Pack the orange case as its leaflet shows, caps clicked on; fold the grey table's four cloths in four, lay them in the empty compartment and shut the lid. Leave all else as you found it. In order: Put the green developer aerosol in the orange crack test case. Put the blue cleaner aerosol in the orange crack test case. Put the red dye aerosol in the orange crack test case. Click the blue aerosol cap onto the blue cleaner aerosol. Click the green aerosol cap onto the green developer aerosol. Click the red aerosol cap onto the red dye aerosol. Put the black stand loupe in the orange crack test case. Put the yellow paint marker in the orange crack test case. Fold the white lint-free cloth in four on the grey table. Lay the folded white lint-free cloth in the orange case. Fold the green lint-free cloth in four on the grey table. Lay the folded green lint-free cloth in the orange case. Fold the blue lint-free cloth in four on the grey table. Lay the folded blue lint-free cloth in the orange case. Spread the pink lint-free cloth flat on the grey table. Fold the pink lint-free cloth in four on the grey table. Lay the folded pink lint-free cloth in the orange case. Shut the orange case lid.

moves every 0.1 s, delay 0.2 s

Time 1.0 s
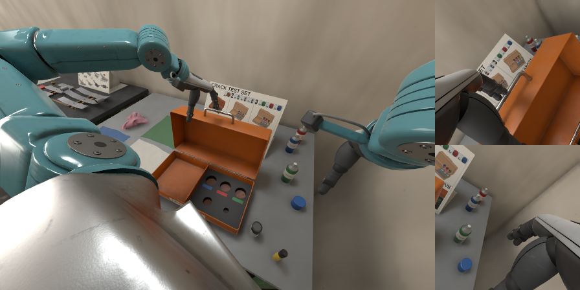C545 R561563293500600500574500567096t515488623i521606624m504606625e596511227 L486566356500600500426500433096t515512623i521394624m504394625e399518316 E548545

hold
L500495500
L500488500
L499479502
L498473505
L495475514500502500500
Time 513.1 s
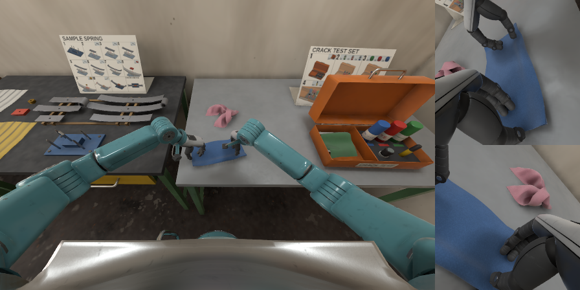C554 R519638344502599486485514598029t515524624i521569625m504569625e576593278 L474638335489599492420487441030t515476624i521431626m504431625e404582279 E500554

R498501509500486501500e503491509 L507502486499486501500
R497501509500486501500 L508502487500486500500
R496501508500486500500 L508502487500486500500
R495501508500486500500 L508502486499486500500i501498500
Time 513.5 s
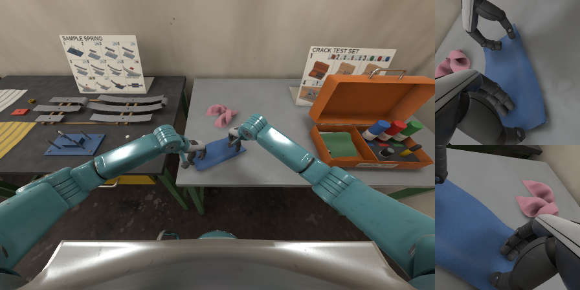C554 R519638349505599487465514593030t515524624i521569626m504569625e577589281 L476638329491599490434486426030t515476624i521431625m504431625e404585276 E500554

R495501507500486500500m499500500 L509501487499487500500
R494501507500486500500i501502500 L510502487500487501500
R494501506499486500500 L511502487500486501500
R493501505499486500500 L511501487499486500500i500500501
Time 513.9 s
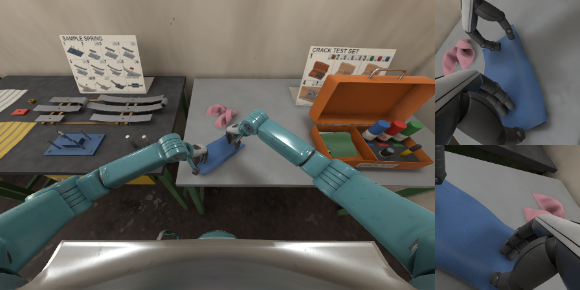C554 R517638352507599489447513584030t515524624i521569626m504570625e576586285 L480638324494599488450487415030t515476624i521430625m504431625e407589273 E500554

R493501504500486500500 L511501488499486500500
R492501504500486500500 L511502489500486501500
R492501503500486500500 L512502488500487501500
R492501502500486500500i500502501m501500500 L512502488499487500500
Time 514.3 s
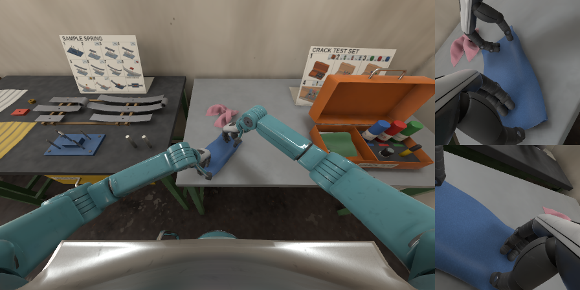C554 R514638354510599490431514571030t515524624i521569625m504569625e573583288 L484638319496599487468487406030t515476624i521430626m504431625e412594271 E500554

R491501501500486500500 L513502489499486500500i500499500
R491501501500486500500 L513502490499486500500
R491501500500486500500 L513502490500486501500
R491501499500486500500i500502500m499500500 L513502490500487501500
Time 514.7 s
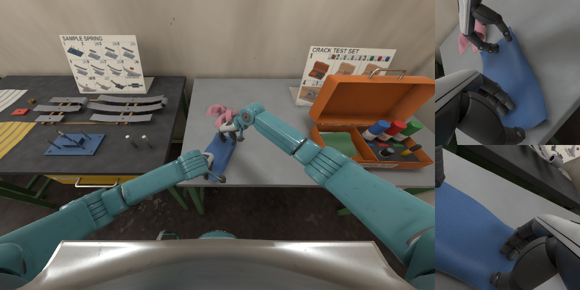C554 R511638355511599493418514556030t515524624i521569626m504569625e570581291 L489638314499599487487487402030t515476624i521431626m504431625e420598268 E500554

R490502497500486500500 L514502490499487500500
R490502496499486500500 L514502490499486500500e522505497
R490501496499486499500 L513502491499486501500
R490501495500487499500 L512502491500487501500i500498500
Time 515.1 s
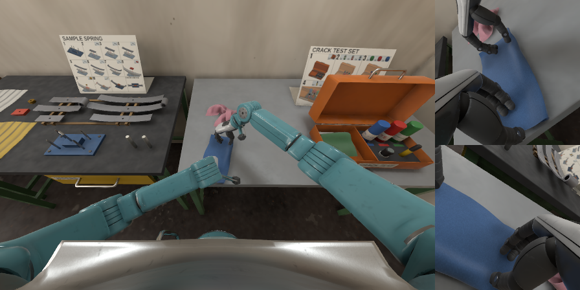C554 R507638355512599495408513538030t515524624i521569625m504569625e565579293 L495638310501599487507487401030t515476624i521431625m504431625e429602266 E500554

R493501493500491500500 L509502491500492500500
R498501491500496500500 L504502490499497500500
R500501491 L501502490499499500500
R501501491 L500502490
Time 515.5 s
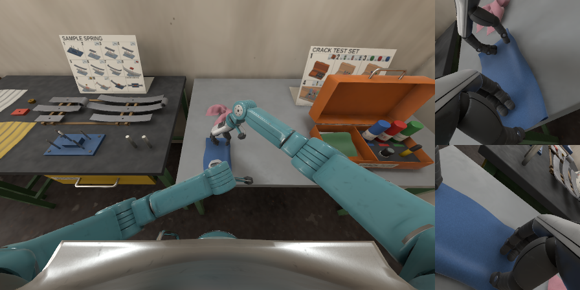C554 R503638353513599497403513521030t515524624i521569625m504569625e561577294 L500638307503599487524487404030t515476624i521430625m504431625e437603264 E500554

R500501491 L500502490
R500501491i500501500 L499502491i500501500
R500501493 L499502493
R501501495 L499502495
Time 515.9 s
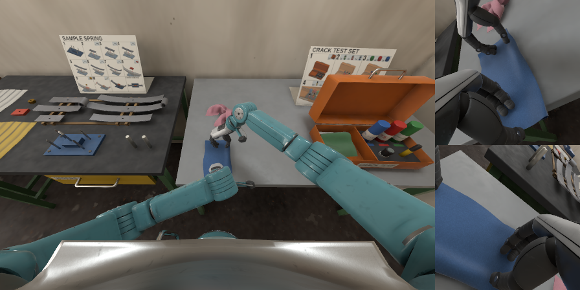C554 R503638349513599498403513520030t515524624i521570625m504569625e564580293 L500638303504599487525487404031t515476624i521430625m504431625e437604262 E500554

R501501497i500500501 L500502497
hold
hold
hold
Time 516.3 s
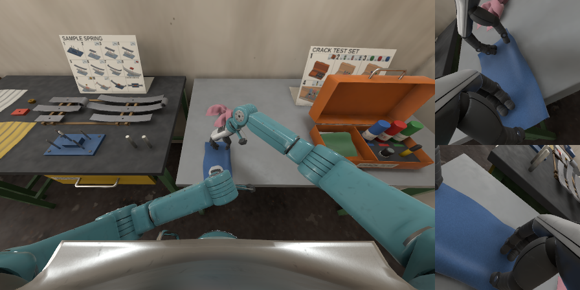C554 R503638347513599498403513520030t515524624i521570625m504569625e566581291 L500638301504599487525487404030t515476624i521431625m504431625e437605261 E500554

Ri500500499
R500500500t500497500i500503499m500503500 L499501499t500503500i500497501m500497500
R500494500t500492500i500510499m500508500 L499497499t500509500i500490501m500491500
R500487499500501500500t500488500i500516499m500512500 L497494498500501500500t500512500i500484500m500487500
R502485494500505501500t500490500i500511500 L496494498502502499500i500485499m500490500
R504487487500510502500i500504500 L494497497505504498500i500495499
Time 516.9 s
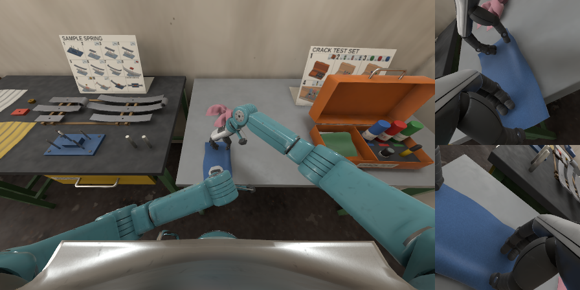C554 R503637346513599497403514520036t515521624i521573625m504572625e566581291 L500638300504599487525486404036t515479624i521428626m504427625e437605261 E500554

R507493482500514503500i500499501e527509486 L494498496507506496500i500501500
R508497478500517505500 L494499495509506495500i500503500
R508499476500518505500 L493500495509506495500
R508499475500518505500 L493501495509506495500
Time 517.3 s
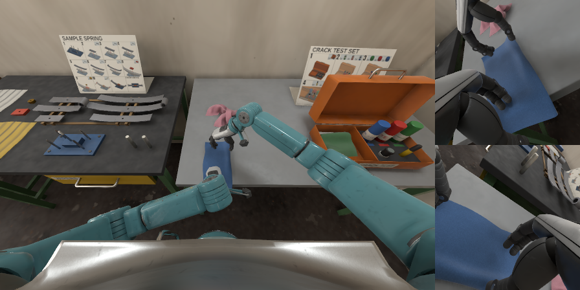C554 R505632342510599496406511532055t515512624i521583625m504582625e574583288 L498636299506600493519492402056t515488624i521416625m504418625e431605259 E500554

R508499475500518505500 L494501496507505496500
R507499477500517504500 L496501498504503498500e487497499
R504500486500511503500
L500500500
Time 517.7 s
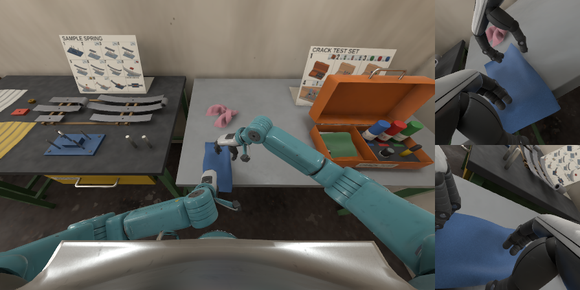C554 R508632331502600495417504556055t515511624i521582626m504582625e585589278 L496636298513599505511503401056t515489624i521417625m504418625e421605256 E500554

R500500500
R500500500
hold
R501500498499502500500 L499500500500501499500
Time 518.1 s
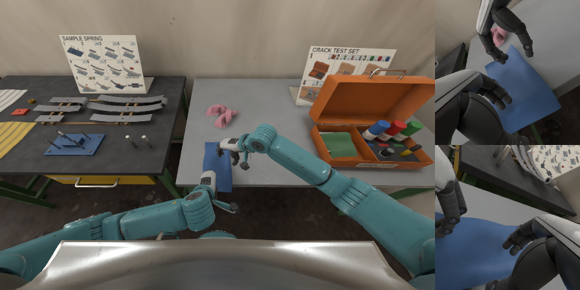C554 R509631328499600495423502564055t515511624i521582626m504582625e587591274 L495636298513599506510504401056t515489624i521417625m504418625e420604256 E500554

R503500494499505501500 L496499501500503497500
R505500489500509502500 L492498502499506495500
R506500484500512503500 L490498502499508493500
R507499481500515504500 L489498502499510492500
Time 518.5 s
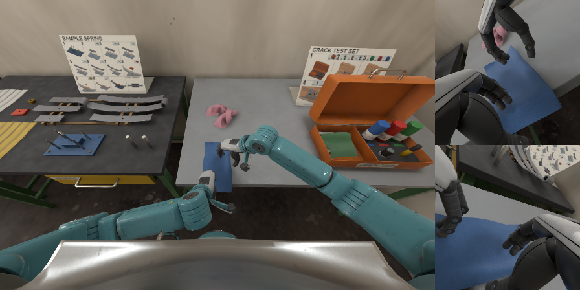C554 R510631326497600494426502568055t515511624i521582626m504582625e588592273 L494636298516599505507504400056t515489624i521417625m504418625e418603256 E500554

R508499479500517504500 L487498502499511491500
R508499478500518504500 L487498502500511491500
R509499478500518504500 L489498501501511491500
R509499477500518504500 L491500500504509493500
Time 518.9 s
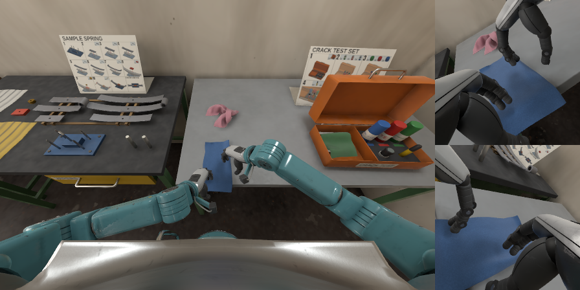C554 R513631318490599496443498582055t515511624i521582626m504582625e591596263 L490635298528596501493503400056t515489624i521418625m504418625e405598255 E500554

R508499477500518504500 L493501498510505497500
R507500478501518504500 L495503496514502500500
R506501479501518504500 L497504495515501500500
R504503481503514504500e499506470 L498506495515502500500e496502482
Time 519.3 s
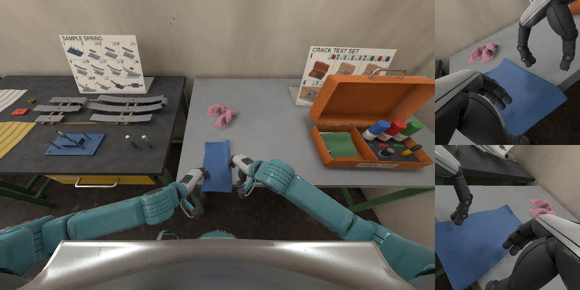C554 R516630308483599500468495594055t515511624i521582626m504582625e593600249 L487635298535593506482513402056t515489624i521418625m504418625e395593251 E500554

R501505485509509503500e503502469 L499506496515502500500e498503483
R499508488514504503500 L500506497515500500500e501505482
R497510489517501503500 L500506497515499500500
R495511490519500503500 L501507498515499499500
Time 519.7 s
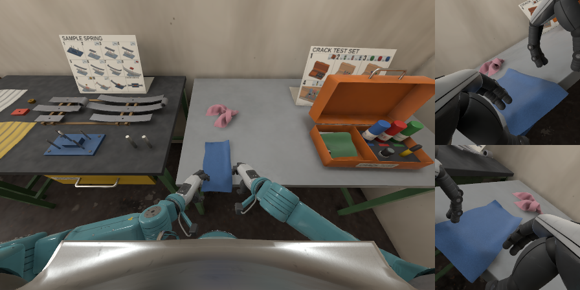C554 R517632302478597512486485598055t515511624i521582626m504582625e593603236 L486637297535590526480534408056t515489624i521418625m504417625e393594243 E500554

R494511491519501503500 L502507499515498499500
R494512492519501502500 L503507499515498499500
R495511495519500502500 L503507500515498499500
R495510497519499502500e485499473 L503507501515499499500
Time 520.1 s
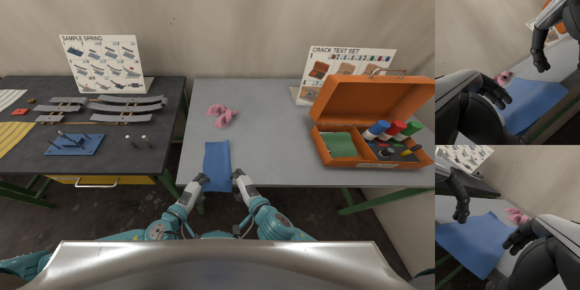C554 R515636299474589537488459591055t515511624i521582626m504582625e593602220 L486639297535582545483553417056t515489624i521418625m504417625e396597235 E500554

R496510498518499502500e486500481 L503507501516499499500
R496510499518498502500 L503507501516498499500
R496510502518498502500 L503506502515498499500
R496509503519497502500 L503506504515499498500
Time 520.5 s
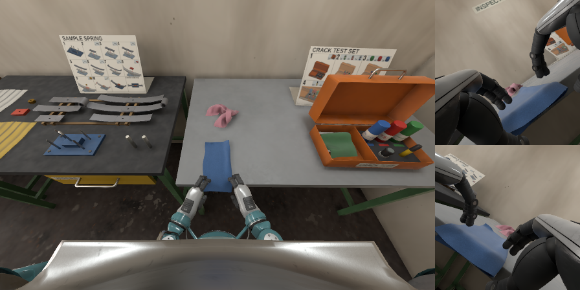C554 R513640298471576559489436576055t515511624i521582626m504582625e587602209 L488642298535569563485571431056t515489624i521418625m504417625e400600231 E500554

R496508505519497502500 L503506505515499498500
R496507505518498502500 L503506505514499499500
R497506505517498502500 L503505504513499499500
R497506504515498502500 L502505503512499499500
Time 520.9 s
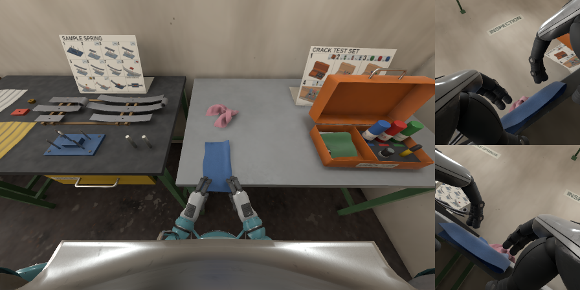C554 R511643300467557576488418556055t515511624i521582626m504582625e586604216 L489644300535553577488585448056t515489624i521418625m504417625e407604233 E500554

R498505503511498501500 L501504503509499499500
R498503502507499501500 L501502502505500499500
L501501501502500500500
hold
